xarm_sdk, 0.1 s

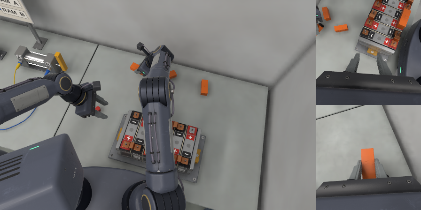R 671 -38 83, 22 51 -83, 92 -39 1, 31. L 365 49 243, 7 -49 -87, -99 -14 0, 45. Base. Camera -4 -156 1099, 43 1 -90, 10 -99 4
right.set_servo_cartesian([670.8, -38.5, 83.0, 179.4, -33.5, 67.6])
right.set_gripper_position(241)
left.set_servo_cartesian([364.5, 48.9, 242.9, -179.8, -29.9, -81.8])
left.set_gripper_position(348)
base.move(0.0, 0.0, 0.0)

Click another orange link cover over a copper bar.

right.set_servo_cartesian([632.3, -63.6, 110.2, 179.9, -33.1, 69.2])
right.set_gripper_position(0)
left.set_servo_cartesian([364.5, 48.8, 243.1, -179.8, -29.9, -81.8])
base.move(-0.1, 0.0, 0.0)
